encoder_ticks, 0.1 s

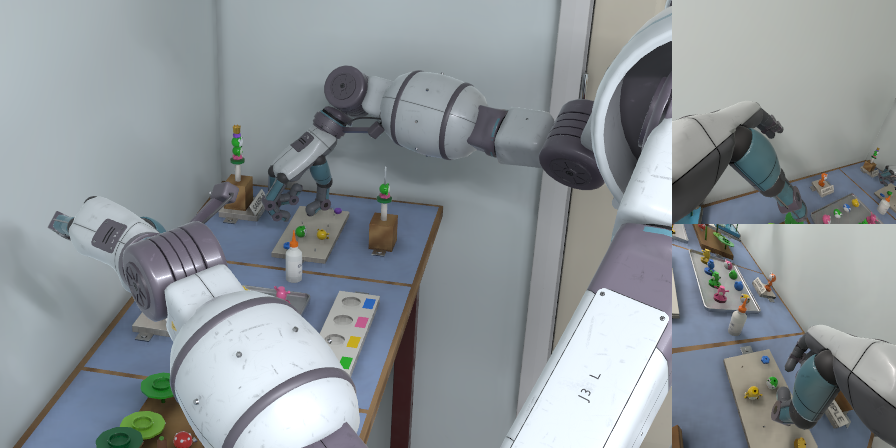R joints 41 33 -13 61 67 -73 -61, 756 -425 843, 1 0 -100, 62 78 1, 17, tips 24 32 133, 26 84 136, 9 55 93. L joints 15 54 -9 119 65 -37 43, 635 252 1129, 27 -72 -64, -95 -10 -29, 119, tips 21 13 152, 30 -130 154, 6 -130 154. Torso joints 570. Base. Camera -76 1231 1762, 37 -81 -45, -91 -42 2
2512,2428,1895,2747,2811,1216,1353,17,24,32,133,26,84,136,9,55,93,2222,2665,1948,3397,2789,1626,2536,119,21,13,152,30,-130,154,6,-130,154,570,0,0,2048

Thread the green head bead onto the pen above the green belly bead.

2514,2426,1892,2741,2810,1218,1344,18,24,32,133,26,85,136,9,55,93,2221,2665,1947,3396,2789,1627,2535,119,21,13,152,30,-130,154,6,-130,154,570,0,0,2048
